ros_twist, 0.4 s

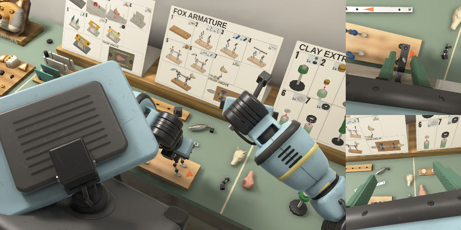R 566 -167 319, 70 12 -71, 17 -99 0, 110. L 468 -3 126, 32 0 -95, 1 -100 0, 30. Base. Camera -40 -293 991, 56 34 -76, 49 -87 -3

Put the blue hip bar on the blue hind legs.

right_twist: {linear: {x: 0.004, y: -0.054, z: -0.051}, angular: {x: -0.44, y: 0.09, z: 0.50}}
right_gripper: {position: 0.086}
left_twist: {linear: {x: 0.007, y: 0.033, z: 0.102}, angular: {x: 0.00, y: -0.02, z: -0.13}}
left_gripper: {position: 0.030}
cmd_vel: {linear: {x: 0.000, y: 0.000}, angular: {z: 0.000}}
